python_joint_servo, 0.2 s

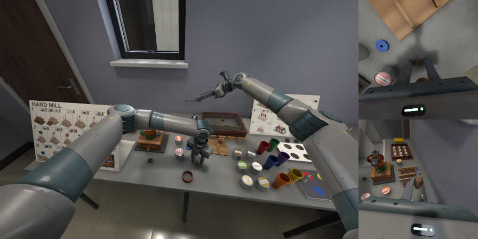R joints 84 26 -74 60 -67 54 -44, 854 -53 270, 32 76 -57, 92 -39 0, 27. L joints 82 9 -101 95 80 -79 55, 544 -55 14, 0 0 -100, -53 -85 0, 41. Torso joints 700. Base. Camera 143 7 638, 78 8 -62, 10 -100 0
right.servo_j([1.459, 0.455, -1.292, 1.053, -1.165, 0.945, -0.769])
right.gripper.move(0.027)
left.servo_j([1.425, 0.153, -1.759, 1.649, 1.404, -1.373, 0.964])
left.gripper.move(0.041)
torso.move(0.700)
base.move(0.000, 0.000, 0.000)

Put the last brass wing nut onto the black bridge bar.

right.servo_j([1.458, 0.455, -1.291, 1.053, -1.164, 0.945, -0.770])
right.gripper.move(0.000)
left.servo_j([1.424, 0.152, -1.760, 1.648, 1.405, -1.374, 0.963])
left.gripper.move(0.002)
